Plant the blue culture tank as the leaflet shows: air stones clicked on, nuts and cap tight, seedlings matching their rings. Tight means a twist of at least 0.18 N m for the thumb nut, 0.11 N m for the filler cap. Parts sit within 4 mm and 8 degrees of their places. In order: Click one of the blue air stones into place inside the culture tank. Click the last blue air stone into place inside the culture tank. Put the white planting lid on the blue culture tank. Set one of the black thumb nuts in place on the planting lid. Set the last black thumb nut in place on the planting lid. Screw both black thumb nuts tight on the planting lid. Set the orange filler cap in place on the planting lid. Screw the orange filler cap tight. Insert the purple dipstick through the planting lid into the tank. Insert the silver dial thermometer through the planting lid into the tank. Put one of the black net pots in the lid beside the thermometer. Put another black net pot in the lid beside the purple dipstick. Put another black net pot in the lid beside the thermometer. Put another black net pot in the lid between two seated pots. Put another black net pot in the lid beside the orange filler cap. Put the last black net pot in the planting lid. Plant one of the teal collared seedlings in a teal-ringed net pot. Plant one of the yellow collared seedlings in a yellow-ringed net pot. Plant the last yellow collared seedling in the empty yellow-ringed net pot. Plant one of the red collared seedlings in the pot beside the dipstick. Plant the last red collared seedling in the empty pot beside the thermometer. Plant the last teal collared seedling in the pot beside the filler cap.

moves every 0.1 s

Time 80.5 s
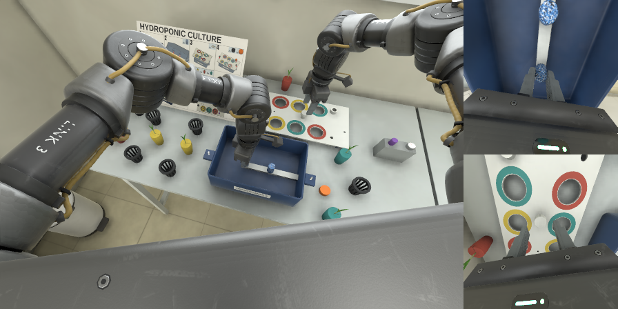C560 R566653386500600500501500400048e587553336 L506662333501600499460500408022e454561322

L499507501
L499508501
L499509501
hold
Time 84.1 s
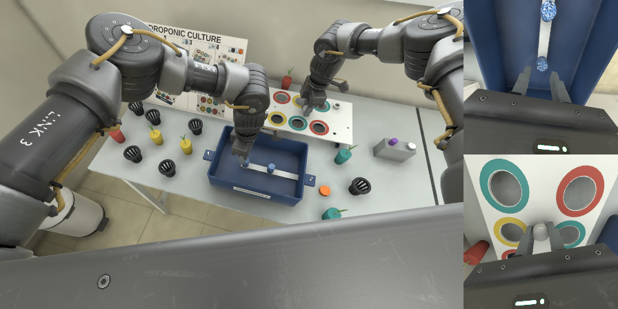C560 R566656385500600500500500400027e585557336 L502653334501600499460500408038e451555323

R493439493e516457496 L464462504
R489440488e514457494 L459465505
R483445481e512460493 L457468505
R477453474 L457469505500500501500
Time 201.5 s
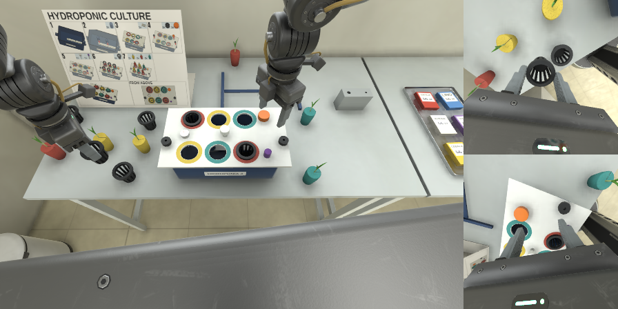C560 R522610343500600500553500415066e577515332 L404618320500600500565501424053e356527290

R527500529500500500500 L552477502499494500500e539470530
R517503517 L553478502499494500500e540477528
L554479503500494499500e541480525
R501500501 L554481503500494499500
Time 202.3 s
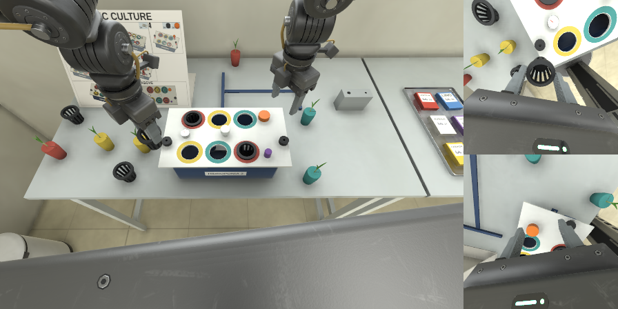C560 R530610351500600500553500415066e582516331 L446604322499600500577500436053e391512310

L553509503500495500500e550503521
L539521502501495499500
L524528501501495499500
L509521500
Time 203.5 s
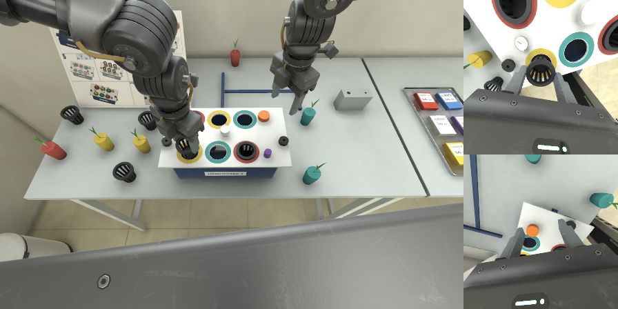C560 R530611351500600500553500415066e582517331 L463619323500600500582500442053e409523321

L501525500
L501518500500500500513
L500510499
L499504500
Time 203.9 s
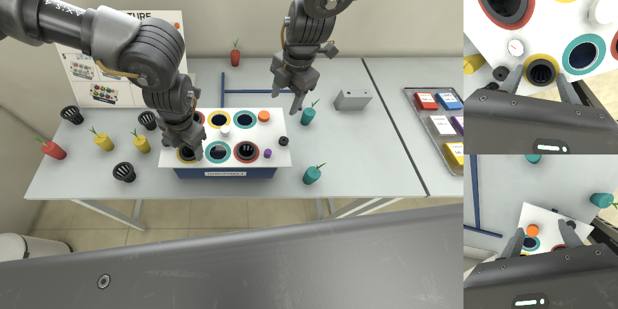C560 R530611351500600500553500415066e582517331 L463627323499600500582500442066e410529322

hold
L500500500
hold
hold
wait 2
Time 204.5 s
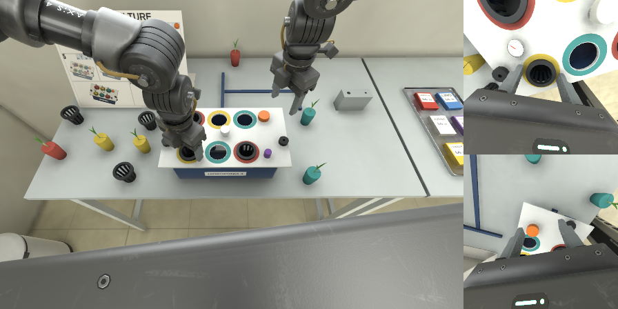C560 R530611351500600500553500415066e582517331 L463627323500600500582500442066e410530323

L500489500
L497479499
L484475497e481478490
L468480493500500500509e467481486
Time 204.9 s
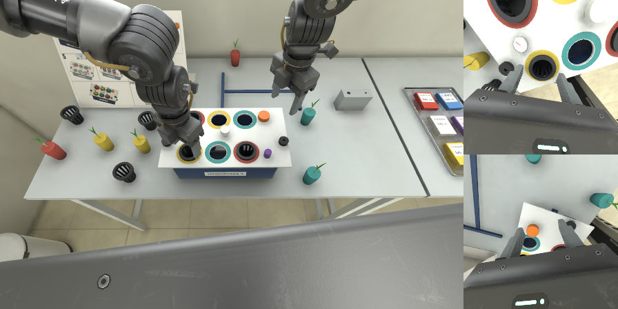C560 R529611351500600500553500415066e582517331 L461621323500600500582500442066e407525321

L455489491e456489483
L450498490e452497482
L449503490e450501480
L449505490e451504478
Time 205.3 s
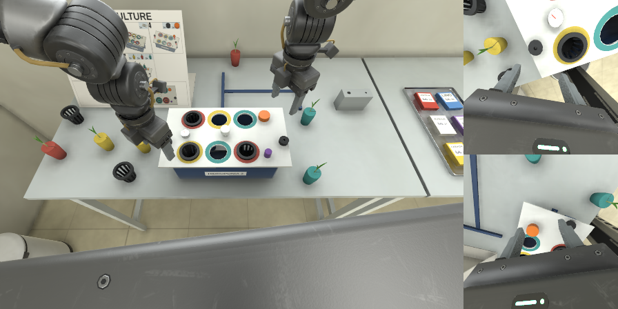C560 R530610351500600500553500415066e582516331 L443619319500600500582500442075e389522314

L450507490e452507476
L451510490500500500500e454510474
L452516490e458516474
L455521491e461518475
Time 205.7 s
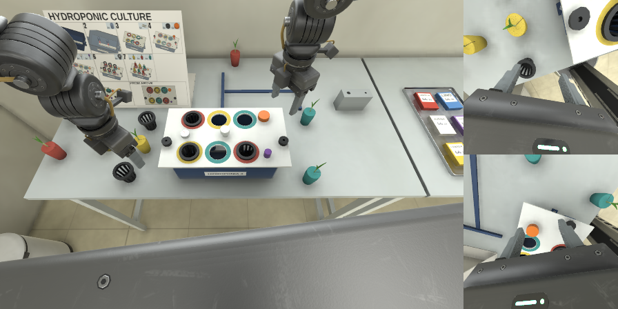C560 R530611351500600500553500415066e582517331 L423623316500600500582500442075e370526304

L467525493
L479526496
L491518498
hold
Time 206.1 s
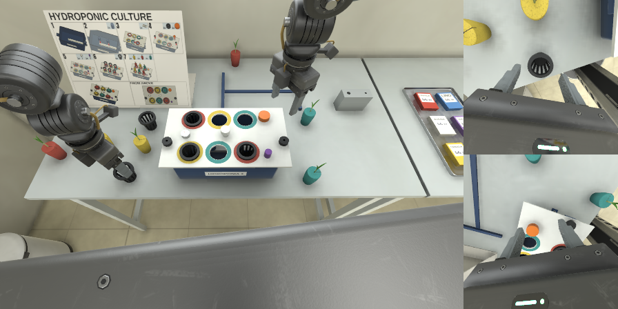C560 R530611351500600500553500415066e582517331 L414632314500600500582500442075e363534299

hold
hold
hold
L500509501
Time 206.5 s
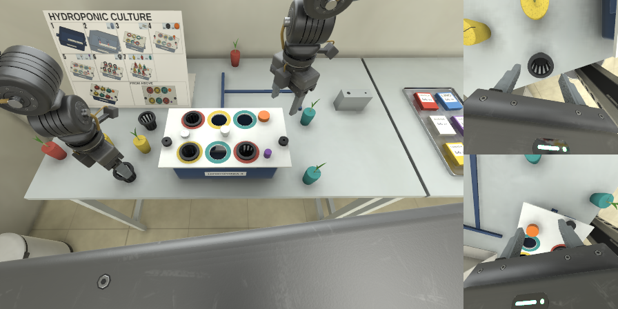C560 R530611351500600500553500415066e582517331 L414632314500600500582500442075e363534299

L501517502
L501519501
L500514501500500500474
L500509500
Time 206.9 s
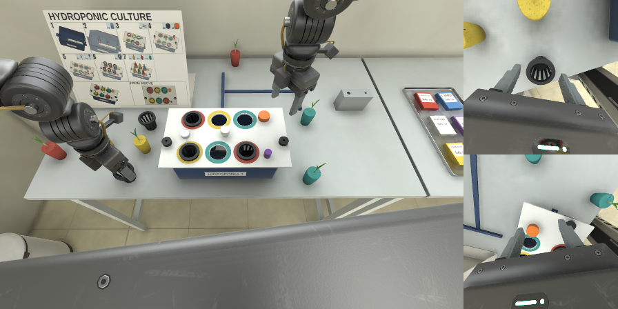C560 R530611351500600500553500415066e582517331 L414639314500600500582500442075e363539301

hold
hold
L500500500
hold
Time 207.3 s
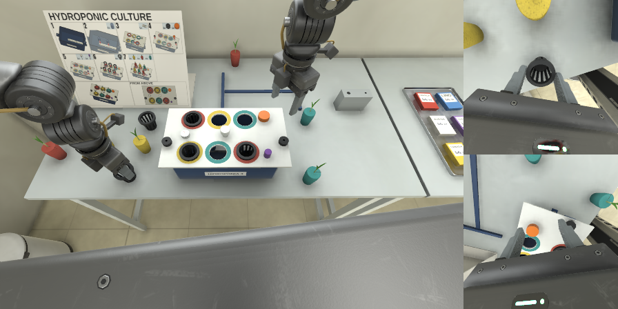C560 R530611351500600500553500415066e582517331 L414640314500600500582500442054e363540301

hold
L500500500500500500492
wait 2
L500490500
L501477500500500500504
L505462500
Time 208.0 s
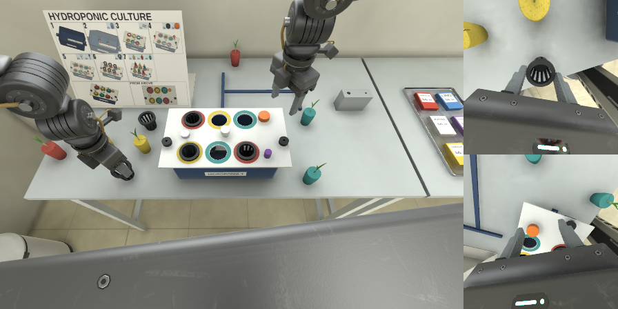C560 R530611351500600500553500415066e582517331 L414634314500600500582500442054e363537300

L512453501e508462497
L524452503e518458504
L534456505
L543465506
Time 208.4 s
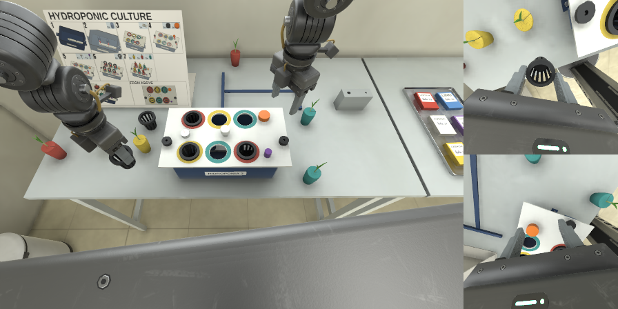C560 R530610351500600500553500415066e582516331 L424616316500600500582500442054e369522301

L549473507
L553480507
L555484507
L556488507e552487520
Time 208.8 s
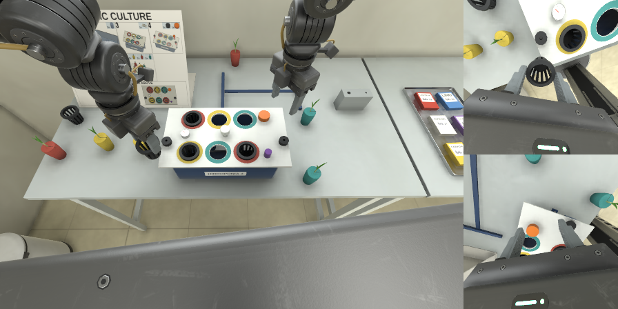C560 R530610351500600500553500415066e582516331 L445608318500600500582500442054e387515310

L557491508e554489518
L557493508
L557496508
L556500507
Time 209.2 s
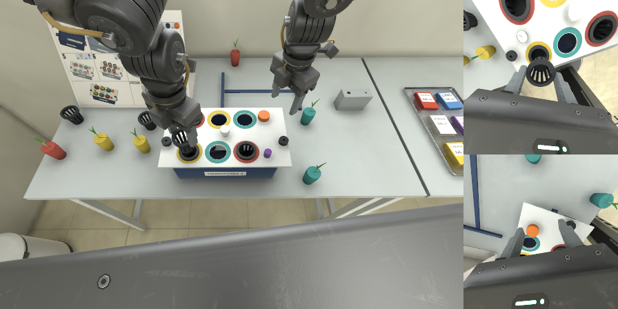C560 R530611351500600500553500415066e582516331 L467606321500600499582500442054e408512316

L555505507
L544514506
L531520504
L515516502
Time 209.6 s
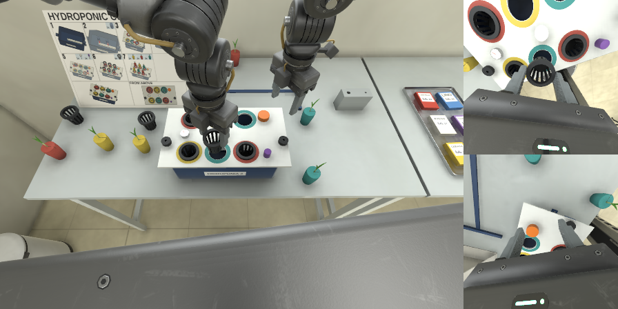C560 R529611351500600500553500415066e582516331 L483612323500600499582500442054e425516320

hold
hold
hold
hold
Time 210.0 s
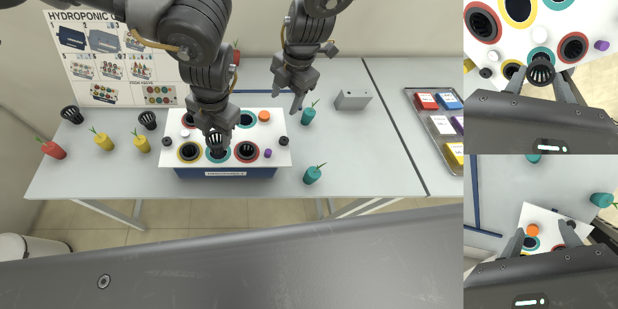C560 R530610351500600500553500415066e582516331 L483612323500600500582500442054e427518321

hold
L501511500
L501522500e507512504
L500530500e507519506
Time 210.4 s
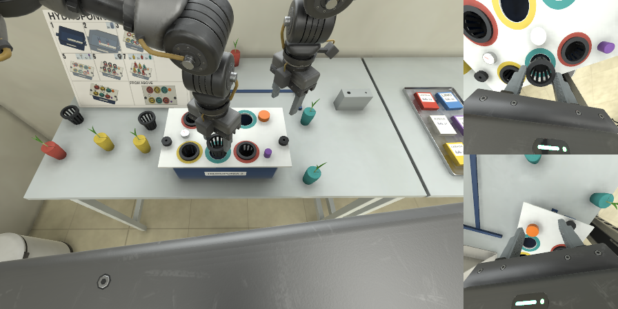C560 R530610351500600500553500415066e582516331 L484618323500600500582500442054e428520321

L500529500
L500525500501500500500
L500519500501500500512
L499510500
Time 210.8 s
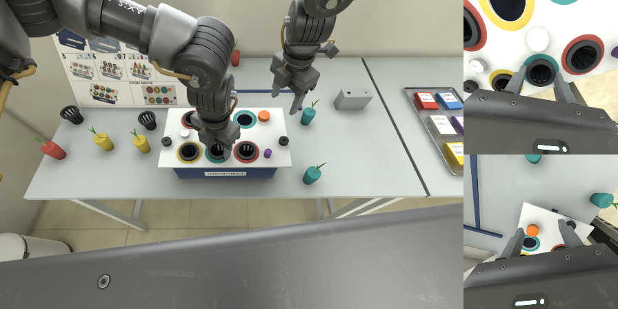C560 R530611351500600500553500415066e582516331 L484627323500600500582500442058e430527323

L499504499
hold
L500500500
hold
hold
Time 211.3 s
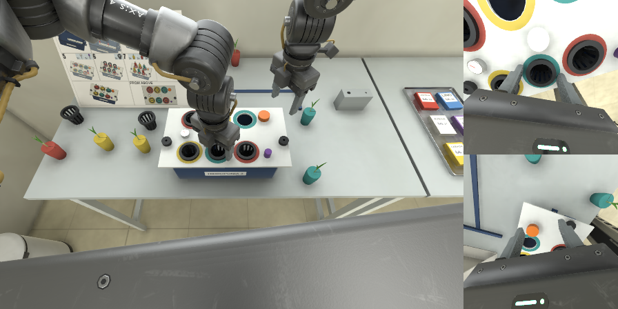C560 R530611351500600500553500415066e582516331 L483627323500600500582500442066e430528324

hold
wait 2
L500489499
L498478501
L489469507
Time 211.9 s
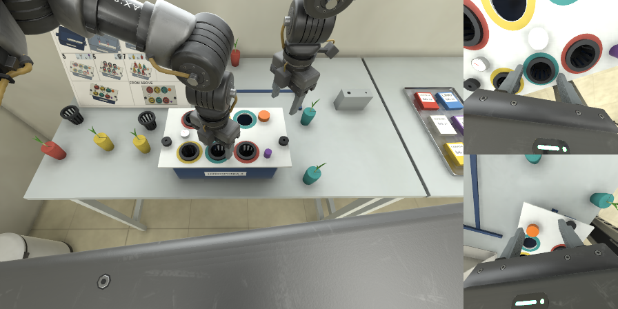C560 R530611351500600500553500415066e582516331 L483623323500600500582500442066e429525323

L478468513500500500509
L465476521
L457487527
L452497529
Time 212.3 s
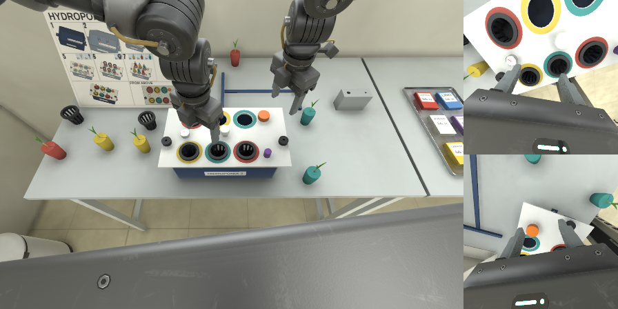C560 R530610351500600500553500415066e582516331 L472614331500600500582500442075e417518321

L452502530e466500494
L453505529e468502494
L454507528e471504494
L454510528
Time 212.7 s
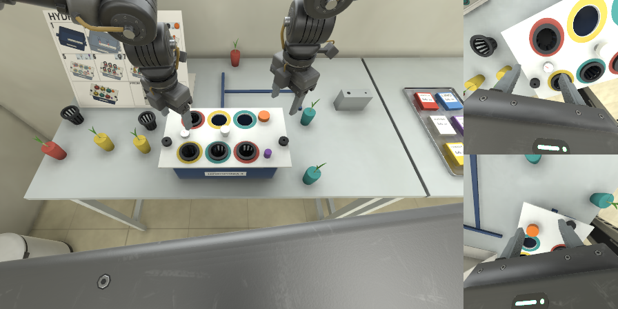C560 R530611351500600500553500415066e582517331 L453616342500600500582500442075e403519318

L454511528
L454513529
L455515528
L456519527
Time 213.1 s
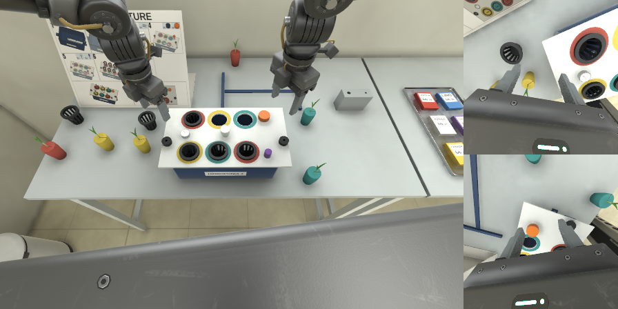C560 R530611351500600500553500415066e582516331 L436621354500600500582500442075e395524316

L459522525500500500500
L468526520
L478526514e495525504
L489518506e497519503
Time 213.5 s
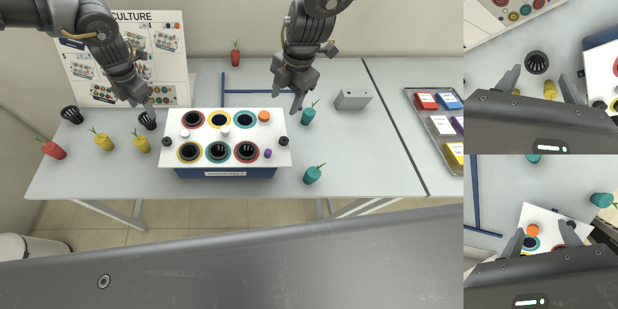C560 R530611351500600500553500415066e582516331 L423630362501600499582499442075e391532317

L496508502e498509501
Le499502500
hold
hold
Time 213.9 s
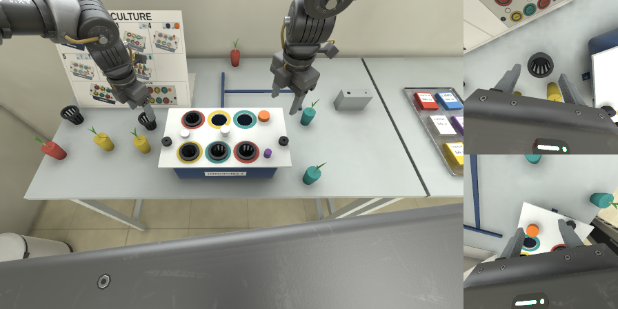C560 R530611351500600500553500415066e582517331 L421632363500600500582500442075e390534318

hold
L500509501
L501517502500500501500
L501520502
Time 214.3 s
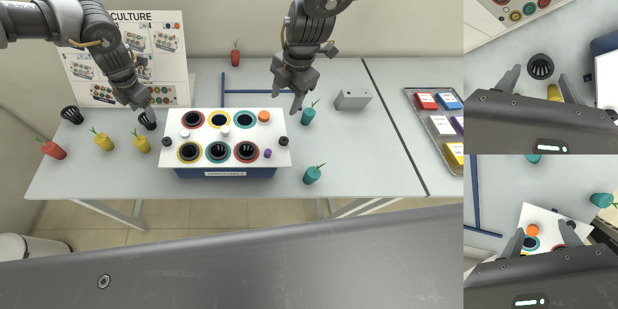C560 R530611351500600500553500415066e582517331 L422636363500600500582500442075e391536318

L501515502
L500508500
hold
hold
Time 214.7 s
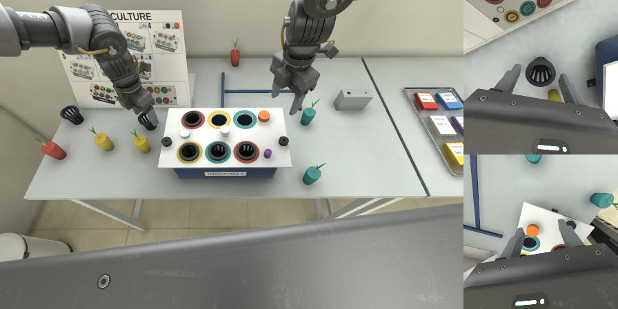C560 R530611351500600500553500415066e582517331 L422640363499600500582500442075e392539319

L500500500500500500474
L500501500
hold
hold
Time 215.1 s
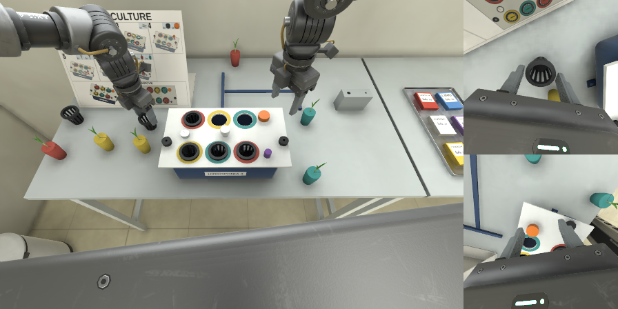C560 R530611351500600500553500415066e582517331 L422640363499600500582500442056e392539319

hold
hold
L500500500500500500492
L500500500500500500504
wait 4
L500489500
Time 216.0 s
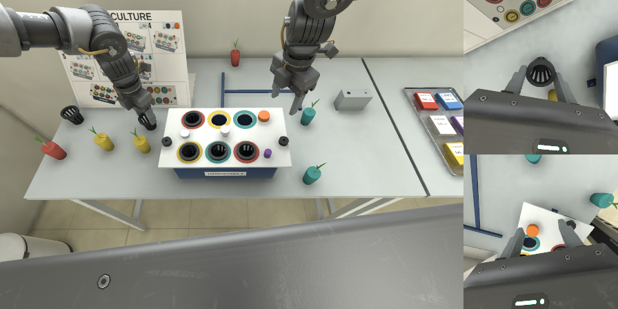C560 R530611351500600500553500415066e582517331 L422640363499600500582500442054e392539319

L500478500
L500465500
L500461499
L500461500
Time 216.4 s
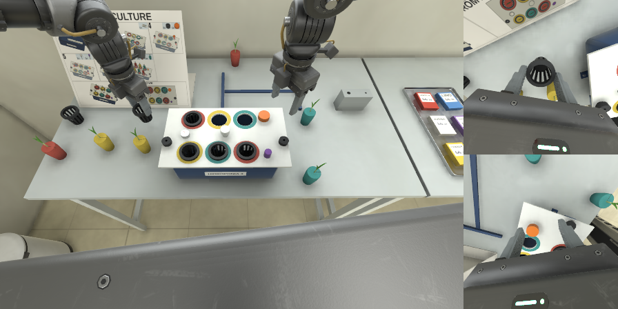C560 R530611351500600500553500415066e582517331 L422626363500600500582501442054e391532317

L500468500
L500481500
hold
hold
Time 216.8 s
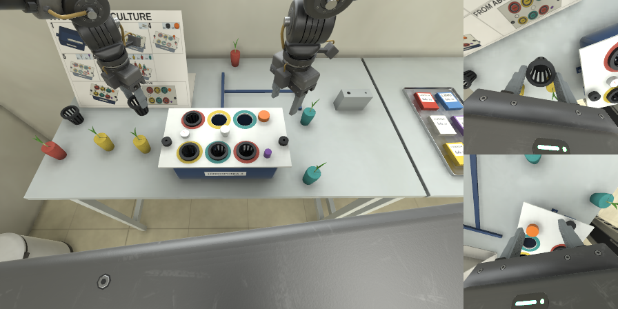C560 R530611351500600500553500415066e582517331 L422620363499600500582500442054e390526316

L500500500
hold
B504500496
B515500485
B525499474
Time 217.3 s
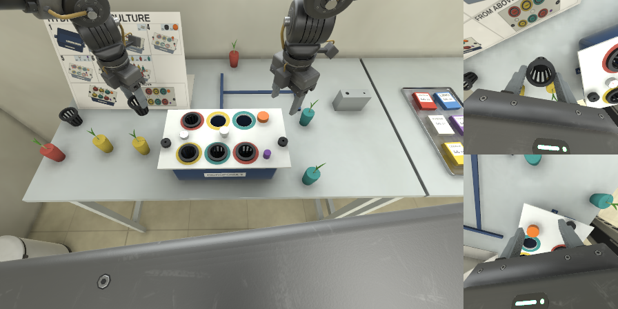C560 R530610352500600500553500415066e582517333 L422619364500600500582501442054e391527317

B526499472
B517500482
hold
hold
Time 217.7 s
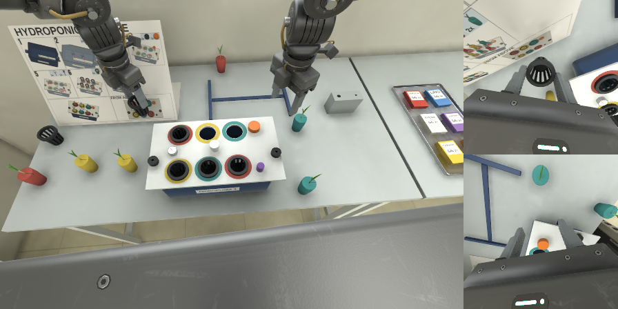C561 R529612350500600499553499415066e582516327 L421621362499600499582500442054e390526312

hold
hold
hold
hold
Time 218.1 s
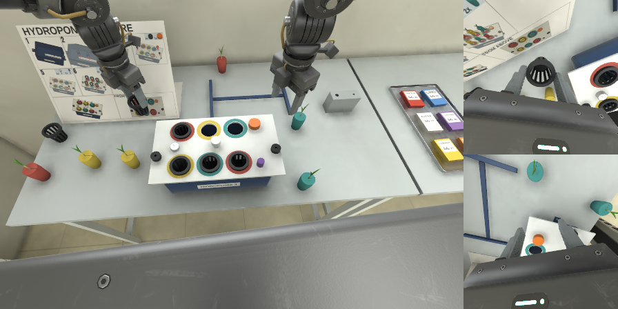C560 R530610352500600501553501415066e582517333 L422619364499600501582501442054e390527318

hold
hold
hold
hold
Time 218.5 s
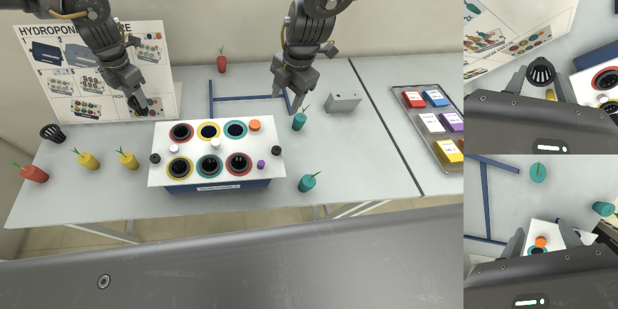C560 R530611351500600500553500415066e582517331 L422620363499600500582500442054e391526316

R512499502 L507488499500501500500
R524498505 L516478498500502500500
R536497505 L532473493500503500500
R541496503 L545476486500503500500
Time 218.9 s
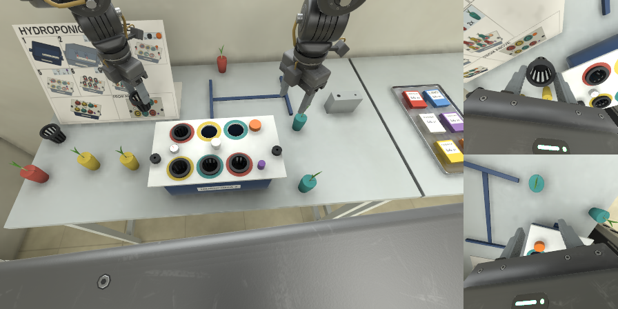C560 R537610352500600500553500415066e589516328 L428613362500600500580500440054e393522315

R538500503 L553484484499503500500
R530504504 L555490485499503500500
R517505503 L554497486499504500500
L554499486500504500500
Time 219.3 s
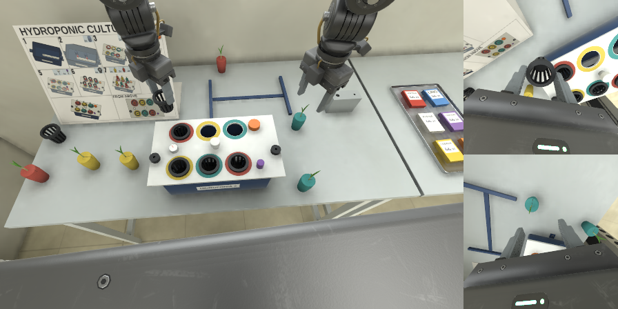C560 R549611353499600500553500415066e598518325 L448608356499600500578500437054e404519318

L555501485500504500500
L555500484500503499500
L555502484500503499500e541500505
L556503485500503500500
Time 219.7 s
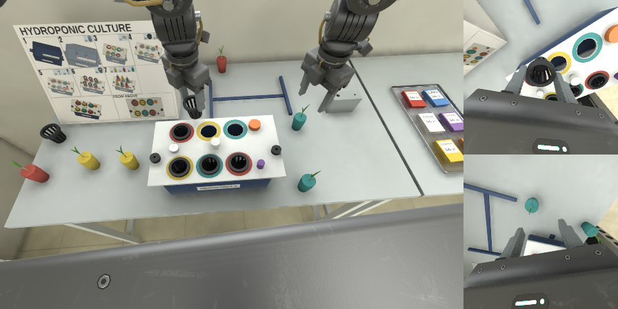C560 R549611354500600500553500415066e598518325 L470609350500600500575500433054e420520321

L555504485500504500500
L553505485500504499500
L547507487500503499500
L537509490500502500500
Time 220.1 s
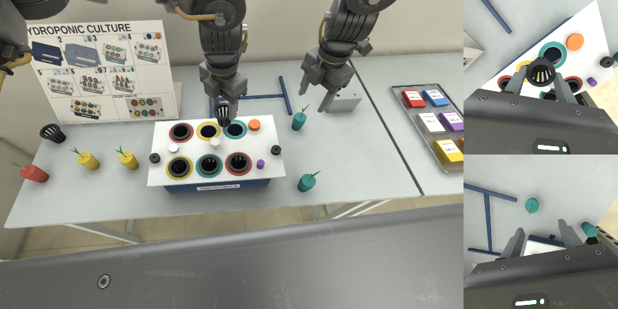C560 R549611353500600500553500415066e598518325 L490611344500600499571500430054e437521321

L522506494
L509503497
L501500499
hold
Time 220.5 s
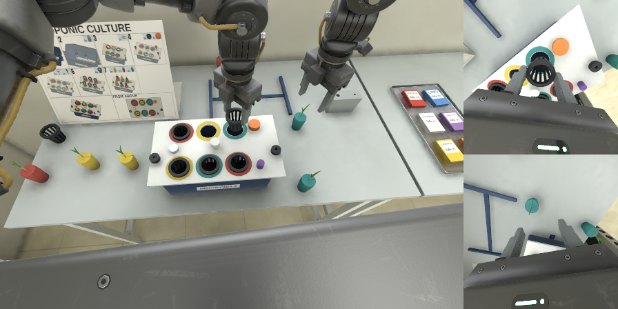C560 R549611353500600500553500415066e598518325 L496613342499600499571500429054e442523321

hold
hold
L500510501
L500521502
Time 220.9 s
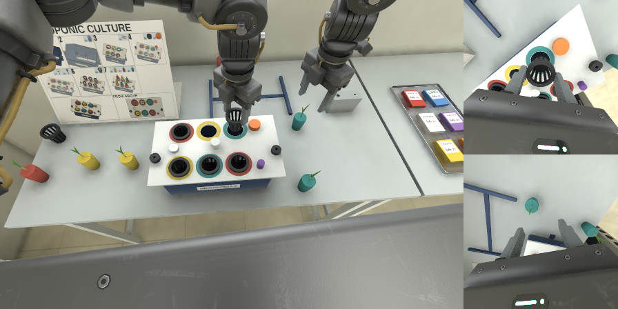C560 R549611353500600500553500415066e598518325 L496613342499600500571500429054e442523321

L499530501500500499500
L499530501
L500525500
L500518500501500500513
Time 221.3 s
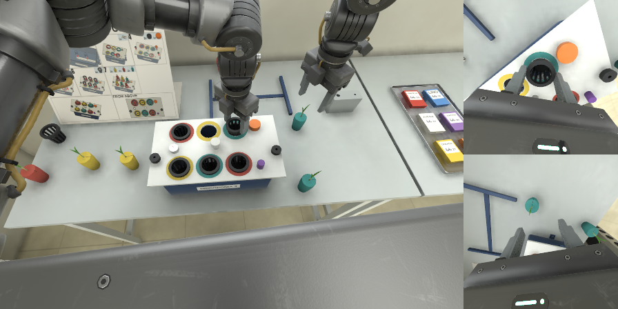C560 R549611353500600500553500415066e598518325 L496625343500600499571499429054e443531323

L500510500
hold
L500501500
hold
hold
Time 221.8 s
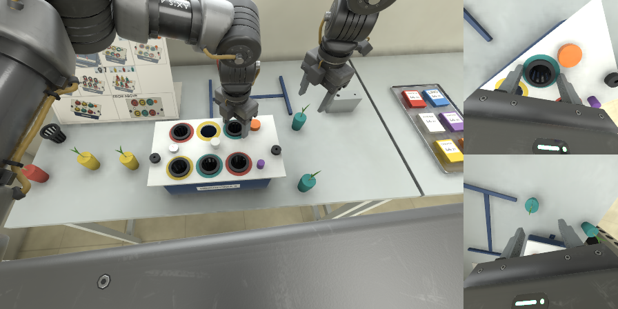C560 R549611353500600500553500415066e598518325 L496627343500600500571500429067e443533323

hold
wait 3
L500489499
L497478500
L483471501
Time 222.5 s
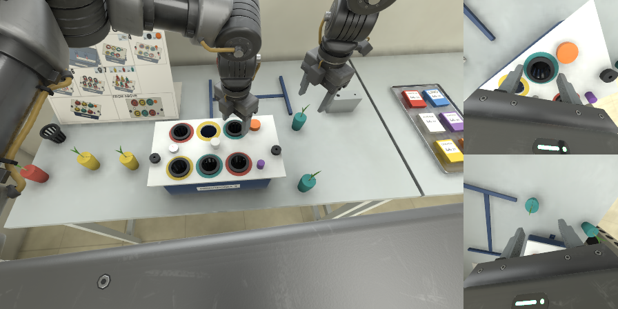C560 R549611353500600500553500415066e598518325 L495622343500600500571500429067e442531323

L466472501499499500509
L452480501499498500500
L445489502
L442496503500498500500e449491496
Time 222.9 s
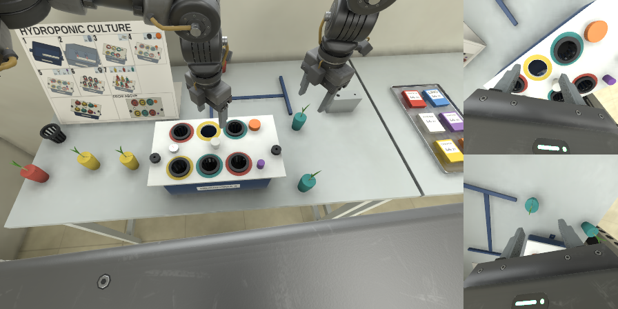C560 R549611353500600500553500415066e599518325 L477615344500600500572500431076e426524323

L443499503500498500500
L443501502500498500500
L442503501
L442504502500498501500
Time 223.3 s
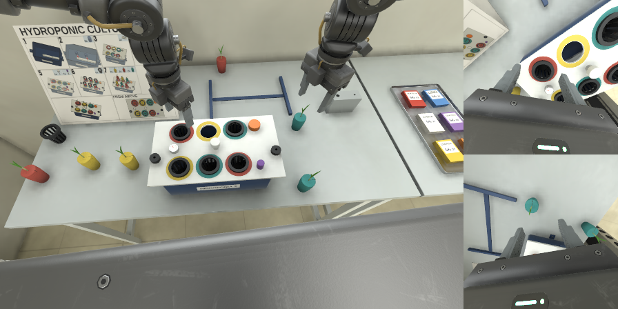C560 R549611353500600500553500415066e598518325 L454616345501600500573500432076e405523320

L442505502
L442505502499498500500
L443505502500498500500
L443506502500498500500e461502481
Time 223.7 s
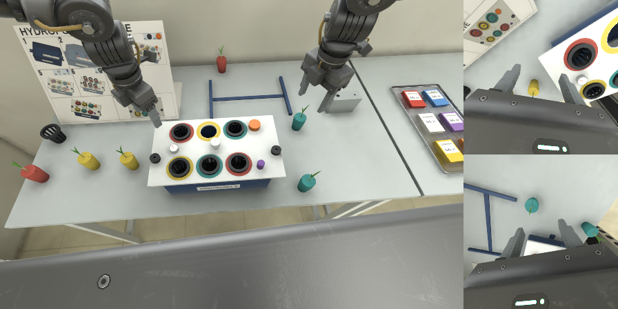C560 R549611353500600500553500415066e598518325 L432618346500600500575500434076e388524314

L443507502500498500500e465502481
L442507502500498500500
L443507503500498501500
L443508503500498501500
